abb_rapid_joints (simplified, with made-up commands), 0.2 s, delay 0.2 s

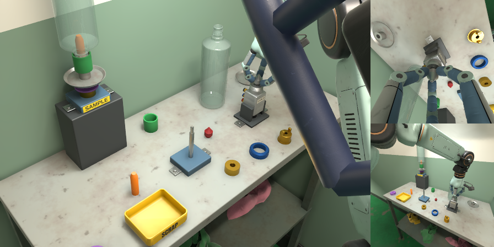R joints 48 25 78 15 63 -162, 410 -404 136, 16 -2 -99, -31 95 -7, 18, tips 0 -16 146, 15 9 146, -15 9 146. Torso joints 183. Base. Camera 31 428 705, 46 -62 -64, -79 -61 3
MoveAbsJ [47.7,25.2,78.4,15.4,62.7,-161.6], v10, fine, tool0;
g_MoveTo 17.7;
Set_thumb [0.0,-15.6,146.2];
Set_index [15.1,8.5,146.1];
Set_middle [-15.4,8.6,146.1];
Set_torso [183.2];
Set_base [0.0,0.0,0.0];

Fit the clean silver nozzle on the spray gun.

MoveAbsJ [47.6,25.4,78.9,15.5,62.0,-161.7], v20, fine, tool0;
g_MoveTo 2.6;
Set_thumb [0.0,-4.7,141.3];
Set_index [2.1,0.4,139.0];
Set_middle [-3.3,0.6,139.8];
Set_base [-0.1,-0.2,0.0];
